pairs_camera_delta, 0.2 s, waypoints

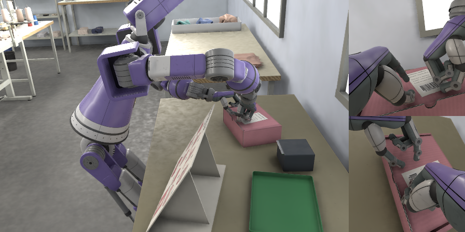R 282 35 1537, -28 91 30, 50 -13 85, 0, tips 23 62 106, 21 42 63, 6 40 64, -10 38 59. L 293 -21 1607, 58 81 -5, -81 59 3, 9, tips 15 -31 122, 15 -66 126, 6 -44 74, -10 -40 66. Base. Camera 1579, -5 -90 -43

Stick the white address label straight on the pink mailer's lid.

R: position x=+9 y=+3 z=+5 rotation rx=-0.4 ry=-0.1 rz=+0.2 thumb thumb_x=-1 thumb_y=+3 thumb_z=-1 index index_x=+0 index_y=-1 index_z=+1 middle middle_x=+0 middle_y=-1 middle_z=+0 ring ring_x=+0 ring_y=+0 ring_z=+0 | L: position x=+0 y=+9 z=+6 rotation rx=+0.6 ry=-0.5 rz=+0.8 grip=+32 thumb thumb_x=-14 thumb_y=+31 thumb_z=+0 index index_x=-1 index_y=-1 index_z=+0 middle middle_x=+0 middle_y=+0 middle_z=-1 ring ring_x=+0 ring_y=+0 ring_z=+0 | base forward=+0 left=+0 turn_left=+0.0
